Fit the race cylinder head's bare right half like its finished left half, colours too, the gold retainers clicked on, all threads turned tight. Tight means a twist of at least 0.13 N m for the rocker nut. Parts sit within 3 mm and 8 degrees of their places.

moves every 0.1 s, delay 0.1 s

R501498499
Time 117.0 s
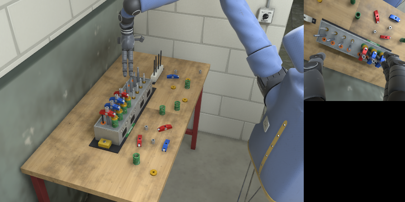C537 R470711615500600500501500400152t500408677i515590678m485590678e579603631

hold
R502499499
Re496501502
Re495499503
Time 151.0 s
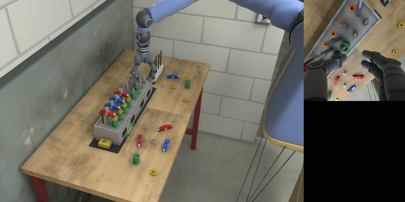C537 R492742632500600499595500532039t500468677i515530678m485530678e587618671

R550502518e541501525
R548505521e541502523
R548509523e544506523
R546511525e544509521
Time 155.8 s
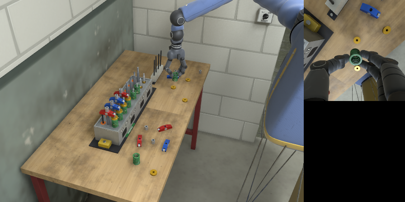C537 R535757670500600500595500532025t500477676i515524678m485524678e632628693

R459475478500500499500
R458476478
R458477478e458490481
R457478477e458487479
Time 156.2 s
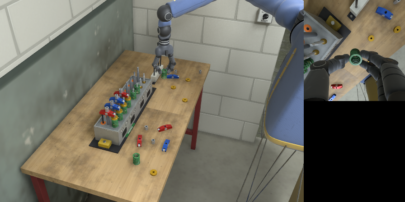C537 R517747661501600500595499532025t500477676i515524678m485524678e614624687

R458479477500500500500e458480476
R458480477e457481473
R458482478e459490473
R461487479e463498475
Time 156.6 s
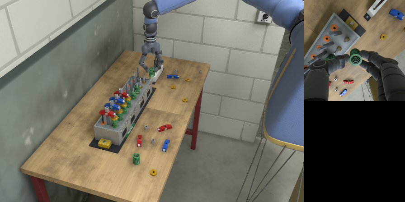C537 R497739652502600499595499532025t500477676i515524678m485524678e596616677

R470495484
R482502489
R493503495
hold
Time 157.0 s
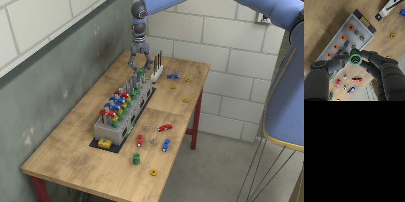C537 R484737645502600499595498532024t500477676i515524678m485524678e584615669

hold
hold
R501501498
R501505498500501500500
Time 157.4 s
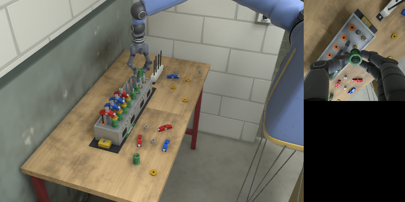C537 R483737645501600499595499532024t500477676i515524678m485524678e583616668

R501507499
R500508499
R501512499
R501516499
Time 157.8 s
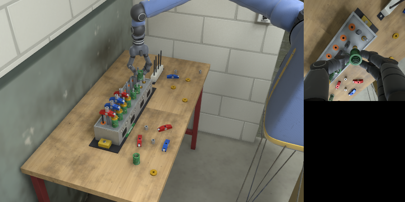C537 R483740645502600499595499531024t500477676i515524678m485524678e583618668

R501517499
R501517498
R501517498
R501517498
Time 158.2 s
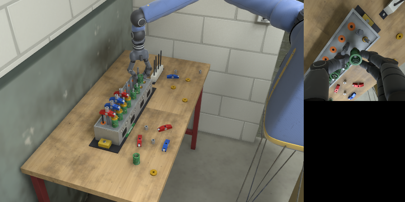C537 R483747646502600499595499531024t500477676i515524678m485524678e581622668

R500512499
R500507499
R501504498
R501504498
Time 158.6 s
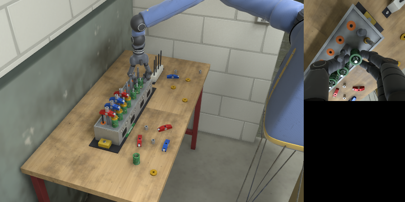C537 R483755646502600499595499531024t500477676i515524678m485524678e580626668

R501502498
hold
hold
R501499499t500506498i500495498m500494498
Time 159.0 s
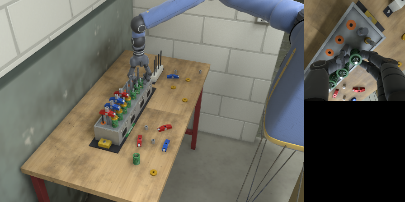C537 R483756645501600499595499531024t500477676i515524678m485524677e580627667

Rt500502500i500498500m500498500
Rt500499500i500501500m500501500
Rt500498500i500502500m500502500
Rt500498500i500503500m500503500
hold
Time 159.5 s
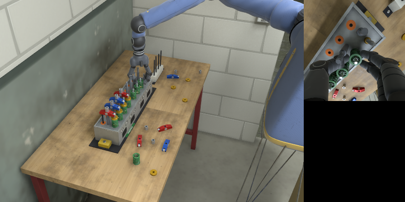C537 R483756645501600499595499531028t500475676i515525678m485525678e580627668

Rm500501500
Rt500498500
R501496499
R501488499t500498500
R502479497t500495500i500503500m500503500
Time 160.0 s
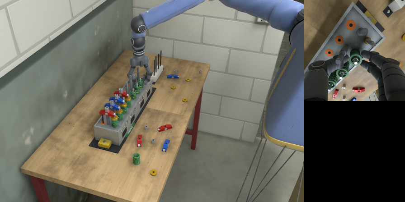C537 R483756646501600499595499531032t500473676i515527678m485527678e580627668

R512475490t500496500e508487505
R523476481i500503500e512487508
R526484468e509492506
R524492456
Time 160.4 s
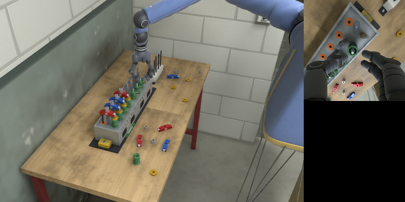C537 R488747642501600500595499531039t500468676i515530678m485530678e585621670

R519499449
R513502447
R509504446
R507505446
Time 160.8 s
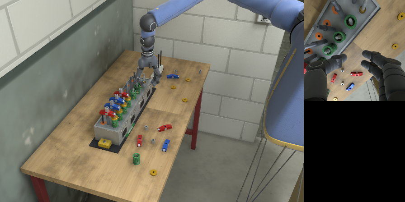C537 R496746621501600500595499531039t500468676i515530678m485530678e584621670

R505506446e478508483
R503506446e476507480
R501506446e475507478
R500508446e473510474
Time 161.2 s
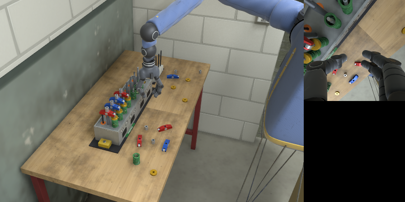C537 R497749598501600500595499531039t500468676i515530678m485530678e574623662

R498507446
R498509446
R496508447500500501500
R495508447
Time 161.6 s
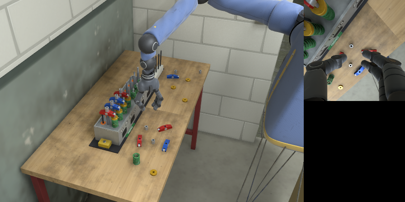C537 R496753575501600500595499531039t500468676i515530678m485530678e562627650

R495509446
R494510448e474510464
R492511448
R492511448
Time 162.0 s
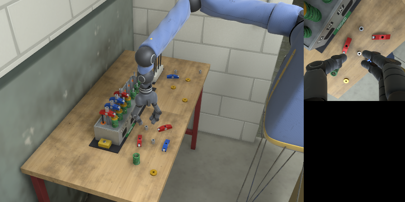C537 R493758552501600500595499531039t500468676i515530678m485530678e550632635

R491512448
R488510449
R487512452
R485512456
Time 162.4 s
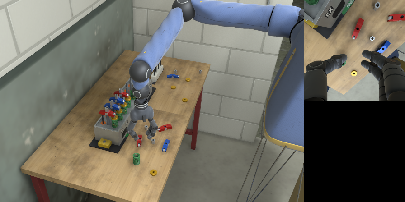C537 R488763530501600500595499531039t500468676i515530678m485530678e539638616

R485510468
R488508481
R493503493
R498500498500499501500
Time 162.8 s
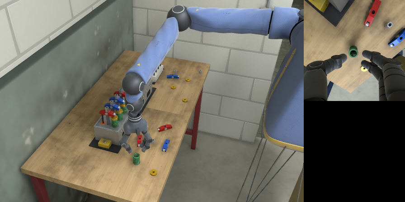C537 R481768517501600500595499531039t500468676i515530678m485530678e534643602

hold
hold
hold
hold
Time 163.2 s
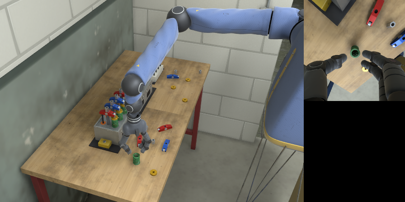C537 R481769516500600500595500532039t500468676i515530678m485530678e534643601

R500499500
hold
hold
hold
R501506499
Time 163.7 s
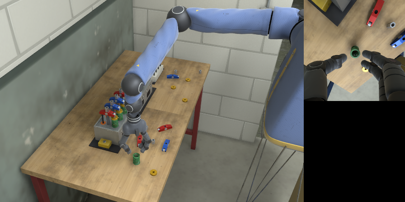C537 R481769517500600500595500532039t500468676i515530678m485530678e534643602

R501513498
R501520498501501500500
R501522499e499513493
R501518499
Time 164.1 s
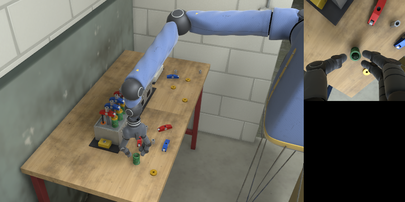C537 R481775516500600500595499531039t500468676i515530678m485530678e534646600

R501511499
R501504498
hold
R501499499
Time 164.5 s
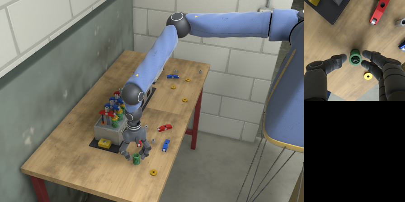C537 R480780516500600501595500531039t500468676i515530678m485530678e534649599

Rt500508500i500492500m500492500
Rt500512500i500488500m500489500
Rt500512500i500488500m500489500
Rt500501500i500500499m500500499
Rt500503497i500499498m500498498
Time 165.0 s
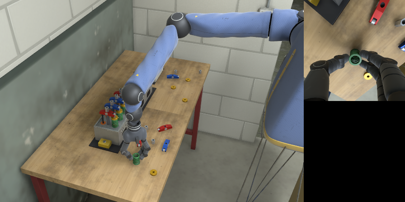C537 R481780517500600501595500531025t500476677i515523679m485524679e534649599

Rt500507496i500496497m500495497
Rt500508496m500494498
Rt500508498i500494499m500493499
hold
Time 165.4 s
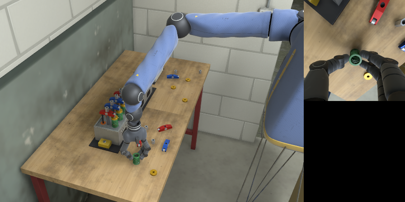C537 R481780517500600501595500531025t500476676i515523677m485524677e534649599

Rm500493498
Rt500508498m500492498
R501494500t500509497i500493498
R501485502
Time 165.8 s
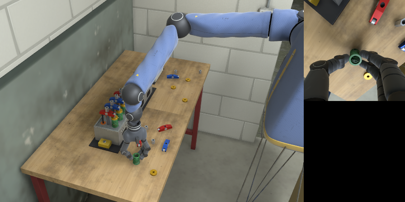C537 R481780517500600501595500531024t500476676i515523678m485524678e534649599

R501477513
R501474530
R502473544
R503476550
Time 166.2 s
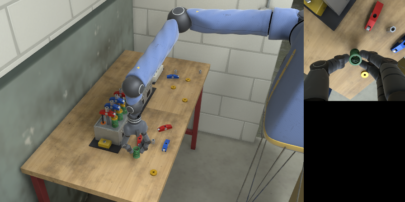C537 R481772523500600501595500531024t500476676i515523678m485524678e536643606

R503478551
R502480551
R502480550
R503482550500500499500e520483535
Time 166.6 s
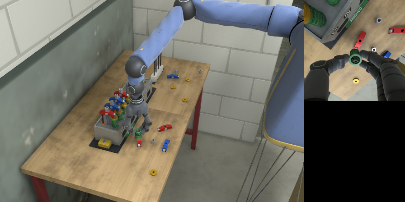C537 R482762546500600500595500531024t500476676i515523678m485524678e544636625

R502481551e521482534
R502482551e522485533
R502482552
R503484551
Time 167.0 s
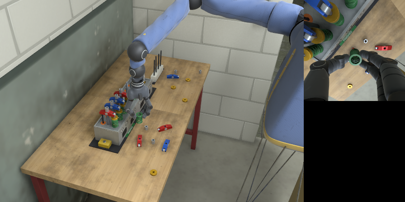C537 R483755569500600500595500531024t500476676i515523678m485524678e554628640

R502483551500500499500
R502483551
R503484551
R503485552e523488522
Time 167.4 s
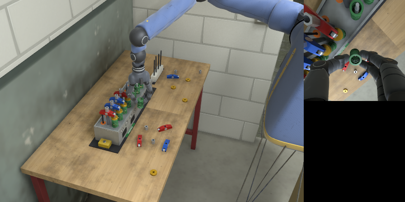C537 R484749589501600499595499531024t500476676i515523678m485524678e565623653

R502485552
R502484551
R502484553
R503487553
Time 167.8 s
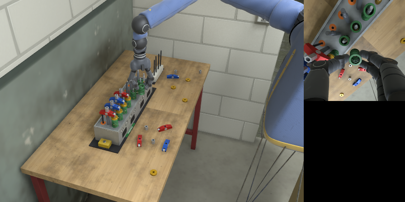C537 R486742615501600499595499531024t500476676i515523678m485524678e575618663

R503488552
R502487552e515494511
R502489551e513493509
R503492551
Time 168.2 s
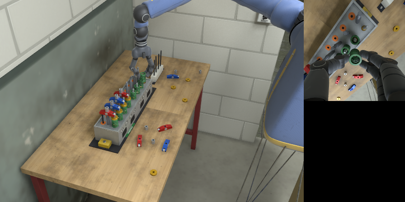C537 R487737639501600499595499531024t500476676i515523678m485524678e585615669

R502496543
R502501530
R501503516
hold
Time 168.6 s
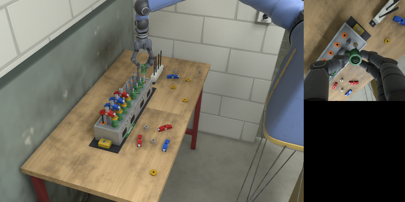C537 R488736658502600499595499531024t500476676i515523678m485524678e590614673

R500498499
hold
hold
hold
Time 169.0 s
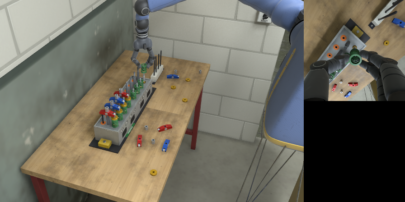C537 R488737659502600500595499531024t500476676i515523678m485524678e590615673

hold
R502498498
hold
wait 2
R500501499500499499500
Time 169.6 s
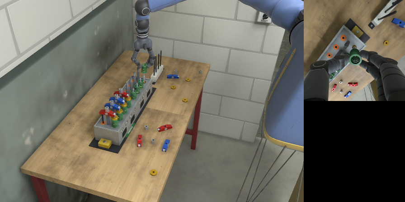C537 R489737659501600500595499531024t500476676i515523678m485524678e590615673

R500505499
R500507499
R500508499
R501512498
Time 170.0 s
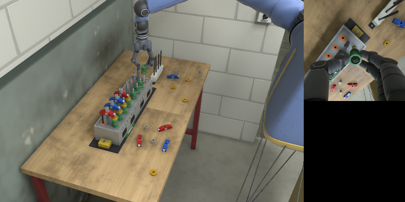C537 R488738659503600500595498532024t500476676i515523678m485524678e589616672

R501516498
R501517499
R501517499i500494498m500491497
R501517498
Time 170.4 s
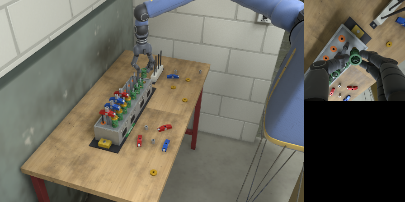C537 R488746660503600500595498532024t500476676i515523678m485524678e587620672

R501516499
R501512499
R501507498
R501504498
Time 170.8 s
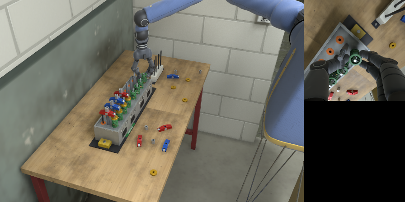C537 R488754660503600500595498532024t500476676i515523678m485523678e586624672

R501504499
R501502499
hold
hold
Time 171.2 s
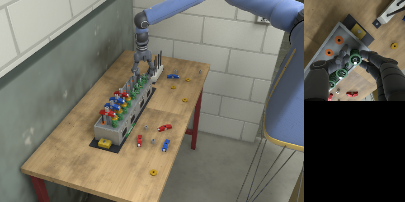C537 R488756660502600500595498532024t500476676i515523678m485523678e586626672

Rt500506498i500495499m500494498
Rt500502500i500498500m500498500
Rt500499500i500501500m500501500
Rt500498500i500502500m500502500
Rt500497500i500503500m500503500
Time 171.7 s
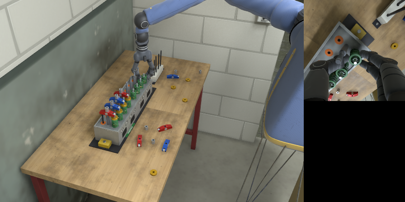C537 R488756660502600500595498532028t500474677i515524678m485525678e586626672

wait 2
Rt500499500i500501500
Rt500499500i500501500
R501491498t500499500i500501500
R501483498
R500472499e499486498
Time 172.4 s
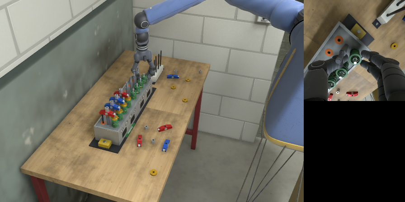C537 R488755660502600500595498532033t500472677i515527678m485527678e586625672

R500464499
R500460499
R501463498
R500470498
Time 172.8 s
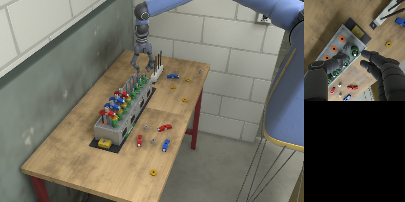C537 R488741660502600500595498532033t500471677i515527678m485527678e589617673

R501480498
R500490499
hold
hold
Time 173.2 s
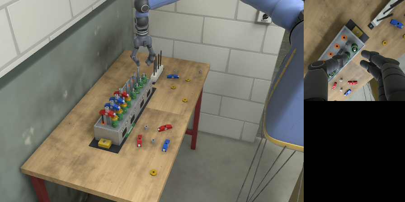C537 R488733659502600500595498532033t500471677i515527678m485527678e590613673

hold
Rt500499500i500501500m500501500
Rt500491503i500510503m500510503
Rt500470506i500529505m500529505
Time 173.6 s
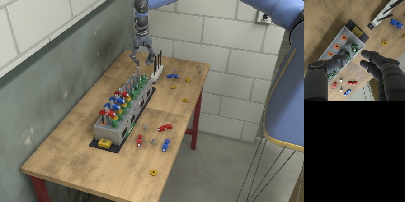C537 R488733660502600500595498532034t500471677i515528678m485528678e590613672

Rt500455504i500544503m500547503
Rt500451498i500552497m500547498
Rt500466495i500538495m500535495
Rt500480495m500520495
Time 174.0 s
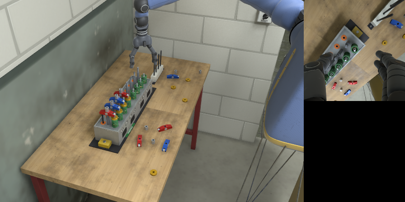C537 R488733660502600500595498532133t500421681i515578682m485576682e590613672

Rt500490496
hold
R502497498t500503499i500496499m500497499
R504490499t500513500i500488499m500488500
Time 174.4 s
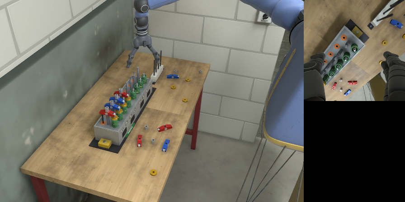C537 R488733660502600500595498532152t500408676i515590679m485590678e590613672

R507485501t500513500m500488500
R515491505t500511500i500489500m500489500
R523502508t500507500i500488500m500489500
R525510509t500506500i500488500m500489500
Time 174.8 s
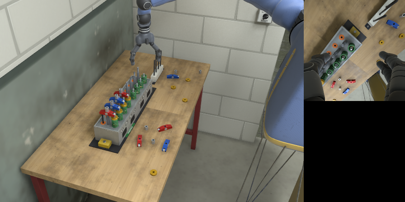C537 R493730661502600500595498532130t500423677i515576678m485575678e593611675

R524513509500499500500t500506500i500489500m500489500
R523514508t500506500i500488500m500489500e515508510
R523515507500499500500t500507500i500488500m500489500e516507510
R522516507t500508500i500488500m500489500
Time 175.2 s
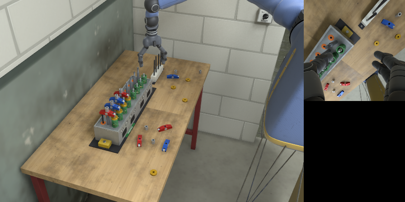C537 R503736666502600500594498533108t500430677i515561678m485561678e602613680

R522516507t500509500i500488500m500488500
R523517507500499501500t500509499i500488495m500488497
R522517507t500509500i500488491m500488492
R521518507500499500500t500509500i500487484m500488486
